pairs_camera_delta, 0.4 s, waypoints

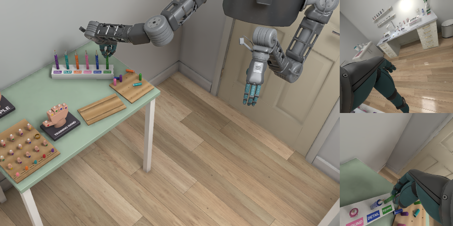R -318 -293 2077, -15 69 70, 64 -47 61, 4, tips 12 38 123, 23 54 124, 6 59 125, -10 41 58. L 307 -85 1635, -7 65 76, 19 -74 65, 96, tips 15 12 123, 21 -106 124, 4 -106 125, -13 -107 122. Base. Camera 2301, 7 -65 -76

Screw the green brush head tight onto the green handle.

R: position x=+0 y=+0 z=+0 rotation rx=-1.4 ry=+9.0 rz=+10.7 grip=-4 thumb thumb_x=+8 thumb_y=+19 thumb_z=-8 index index_x=-1 index_y=-7 index_z=-3 middle middle_x=+0 middle_y=-11 middle_z=-5 ring ring_x=+0 ring_y=+0 ring_z=+0 | L: position x=+0 y=+0 z=+0 rotation rx=+0.0 ry=+0.1 rz=-0.1 | base forward=+0 left=+0 turn_left=+0.0
